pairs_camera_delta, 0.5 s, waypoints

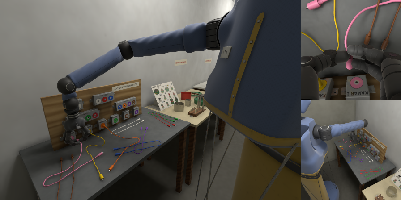R -439 259 899, -4 92 39, -80 20 -56, 0, tips 0 -14 160, 15 2 160, -15 12 161. Base. Camera 610, 0 -95 -31

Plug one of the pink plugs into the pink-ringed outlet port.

position x=-48 y=+14 z=+42 rotation rx=-0.3 ry=-8.2 rz=-1.4 thumb thumb_x=+0 thumb_y=+25 thumb_z=-19 index index_x=+0 index_y=-17 index_z=-12 middle middle_x=+0 middle_y=-22 middle_z=-13 | base forward=+0 left=+0 turn_left=+0.0
